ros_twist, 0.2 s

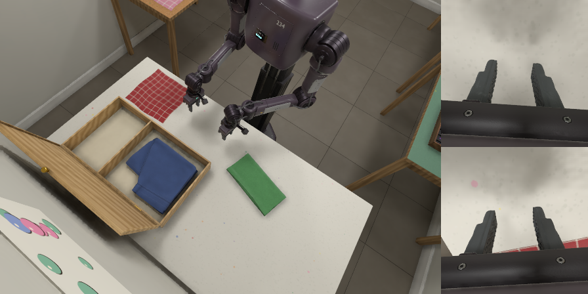R 373 -187 68, 0 0 -100, 100 0 0, 42. L 370 59 68, 0 0 -100, 100 0 0, 40. Base. Camera 900 375 1208, -36 -23 -90, -68 72 9

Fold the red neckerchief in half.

right_twist: {linear: {x: 0.000, y: -0.002, z: -0.001}, angular: {x: 0.00, y: 0.00, z: 0.00}}
right_gripper: {position: 0.042}
left_twist: {linear: {x: 0.000, y: 0.000, z: 0.000}, angular: {x: 0.00, y: 0.00, z: 0.00}}
left_gripper: {position: 0.040}
cmd_vel: {linear: {x: 0.022, y: -0.298}, angular: {z: 0.10}}
